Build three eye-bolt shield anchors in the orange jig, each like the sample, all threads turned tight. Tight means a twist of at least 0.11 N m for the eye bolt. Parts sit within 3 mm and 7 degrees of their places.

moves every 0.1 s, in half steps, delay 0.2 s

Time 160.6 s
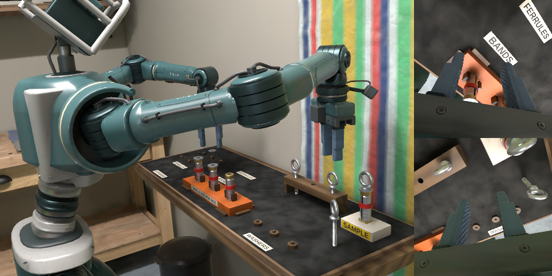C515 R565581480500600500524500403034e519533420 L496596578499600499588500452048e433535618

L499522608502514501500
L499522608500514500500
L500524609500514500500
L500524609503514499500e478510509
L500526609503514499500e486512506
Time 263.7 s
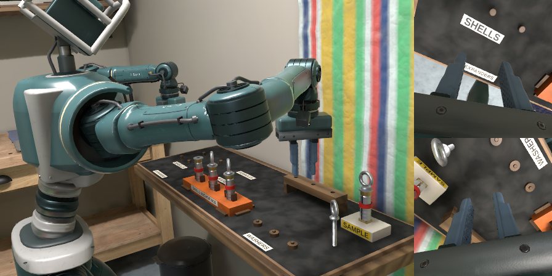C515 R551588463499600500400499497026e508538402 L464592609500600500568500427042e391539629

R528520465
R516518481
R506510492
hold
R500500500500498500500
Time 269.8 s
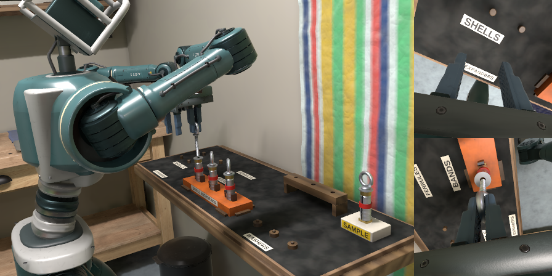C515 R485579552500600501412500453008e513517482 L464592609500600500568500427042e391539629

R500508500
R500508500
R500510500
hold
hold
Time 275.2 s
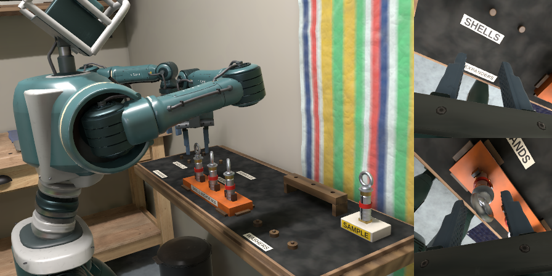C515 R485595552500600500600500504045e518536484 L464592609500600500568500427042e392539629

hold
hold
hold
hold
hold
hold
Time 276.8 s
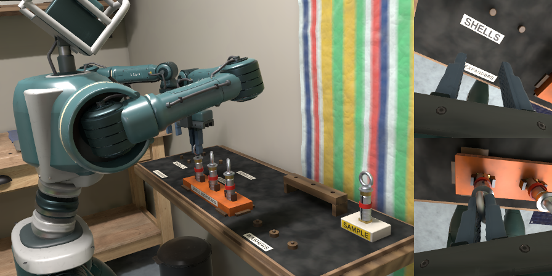C515 R485595553500600499557500418008e517532484 L464592609500600500568500427042e391539629

R500500500500618500500
R500500500501618498500
R500500500501618498500e493478501
R500498500500618500500
R500498500500618500500
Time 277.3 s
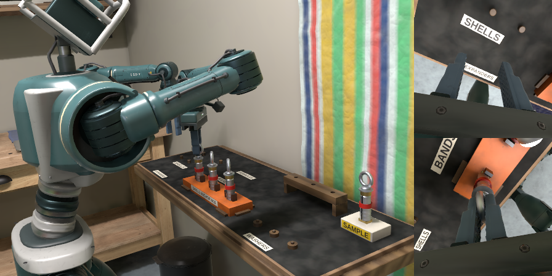C515 R485595553500600500453500412008e516527484 L464592609500600500568500427042e391539629

R500500500500618500500e488470501
R498500499500620500500
R498498499500618500500
R498498499500618500500
R498498499499618502500
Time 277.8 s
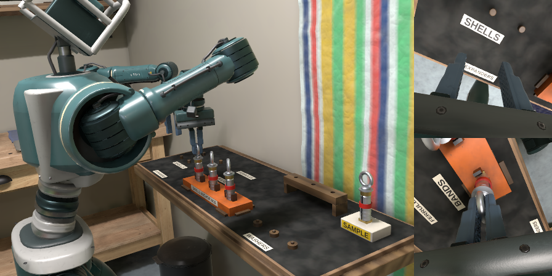C515 R485595553500600500400500502008e513521485 L464592609500600500568500427042e391539629

R497500501499618502500
R497500501499618502500
R496498498499618502500e479466506
R496498500499618502500
R496500500499618502500
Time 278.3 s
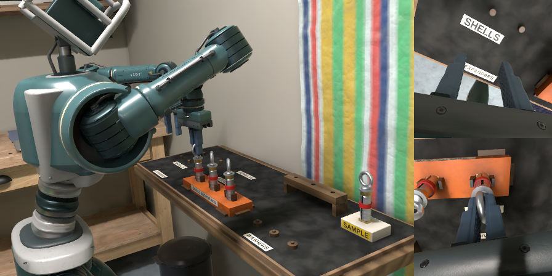C515 R485595553500600500456500590008e509513486 L464592609500600500568500427042e392539629

R497500501499618502500
R497500501499618502500
R497500501500604500500
R498500499500582500500
R498500499501552503500
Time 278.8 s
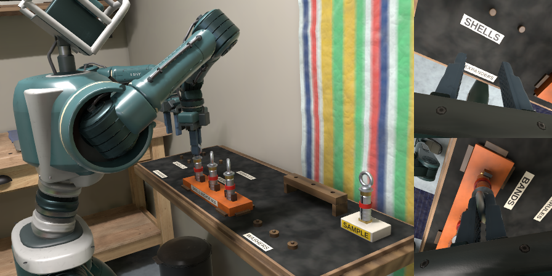C515 R485595553500600500559500581008e502505488 L464592609500600500568500427042e392539629

R498500499501522503500
hold
R498500499499500502500
hold
R498500499499498502537
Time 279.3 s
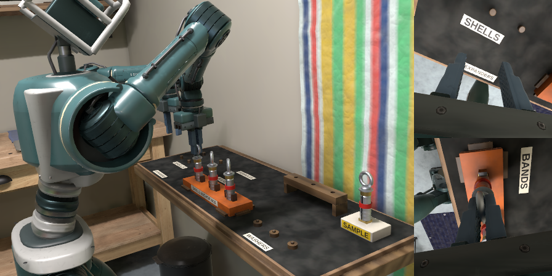C515 R485595553500600500582500557008e500503488 L464592609500600500568500427042e392539629

hold
hold
hold
hold
hold
hold
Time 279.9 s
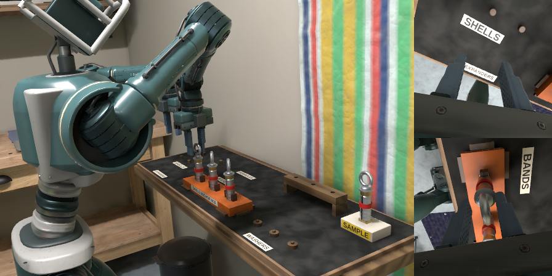C515 R485595553500600500581500558040e501503488 L464592609500600500568500427042e391539629

hold
R500500500500488500500
R500500500500464500500
R502500501500432500500
R502500501500404500500
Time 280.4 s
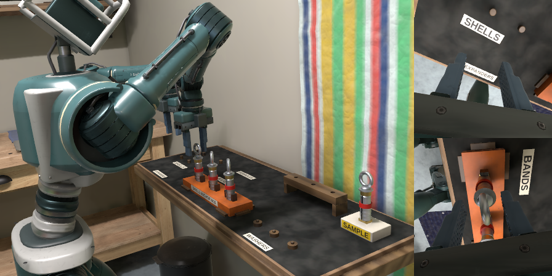C515 R485595553500600500574500568045e502504488 L464592609500600500568500427042e391539629

R500500500501388498500
R500500500501382498500
R501500498500380500500
R503500499500380500500
R502500501500382500500
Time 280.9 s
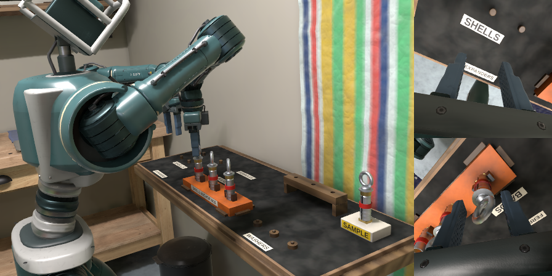C515 R485595552500600500482500598045e509513486 L464592609500600500568500427042e391539629

R500500500500382500500
R500500500500380500500e512524497
R500500500500380500500
R500500500500380500500
R502500501500380500500
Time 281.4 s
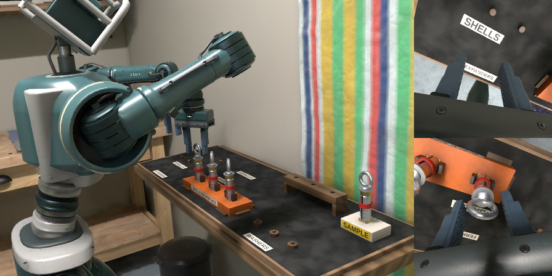C515 R485595553500600500404500528045e513520485 L464592609500600500568500427042e391539629

R502500501500380500500
R500500500500382500500
R500500500500382500500e505514498
R501500498500380500500
R500500500500380500500
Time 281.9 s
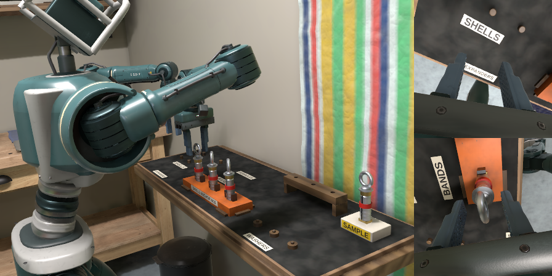C515 R485595553500600500432500426045e515527485 L464592609500600500568500427042e391539629

R500502500500380500500
R500502500500380500500
R500500500500380500500
R500500500500380500500
R500500500500382500500e503510499
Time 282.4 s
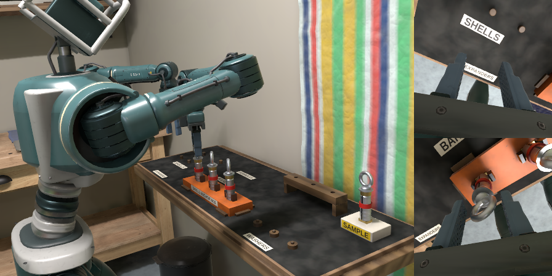C515 R485595553500600500536500407045e517532484 L464592609500600500568500427042e391539629

R500500500500382500500
R500500500500380500500
R500500500500392500500
R503500499501418498500
R500500500501448498500
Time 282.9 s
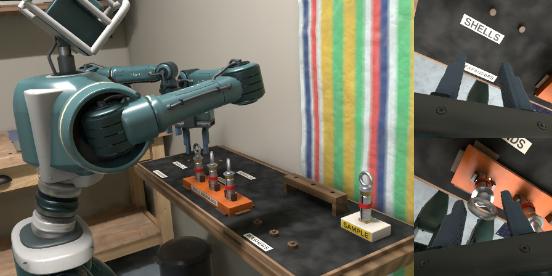C515 R485595553499600500599501487045e518536484 L464592609500600500568500427042e391539629

R500500500500476500500
hold
hold
hold
R500500500500502500462
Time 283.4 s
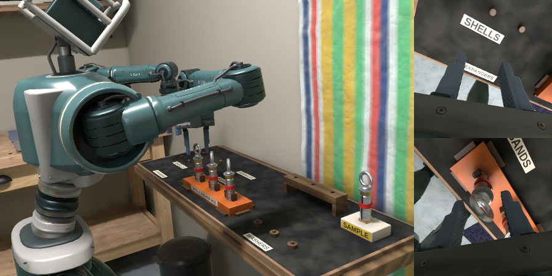C515 R485595553499600500599501511045e518537484 L464592609500600500568500427042e391539629

hold
hold
hold
hold
hold
hold
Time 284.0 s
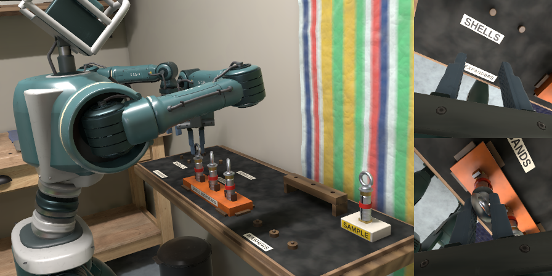C515 R485595553499600500599501511009e518537484 L464592609500600500568500427042e391539629

hold
R500500500500512500500
R500500500500536500500
R500502500500566500500
R500502500500596500500e496486503
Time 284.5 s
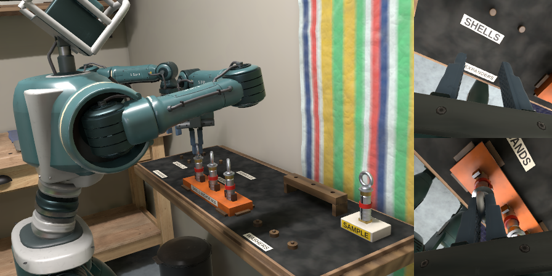C515 R485595553499600500600501499008e518536484 L464592609500600500568500427042e391539629

R500502500500612500500
R500500500500620500500
R500500500500620500500e495482502
R500500500500620500500
R500500500500620500500
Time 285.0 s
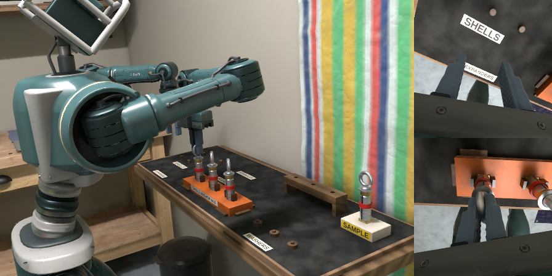C515 R485595553500600500553500415008e517532484 L464592609500600500568500427042e392539629

R500500500500620500500
R500500500500620500500e496482500
R500500500502620501500
R500500500502620501500e493476501
R499500502500620500500
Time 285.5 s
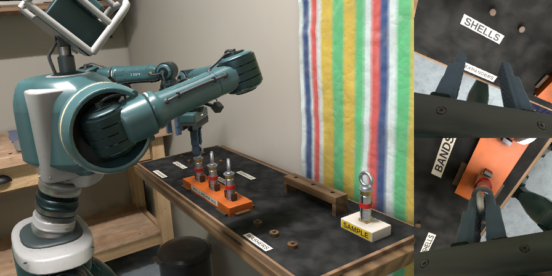C515 R485595553500600500447500415008e516528484 L464592609500600500568500427042e392539629

R499500502500620500500
R497500501500618500500
R498500499502618501500e489474499
R498500499502620501500
R497500501502620501500
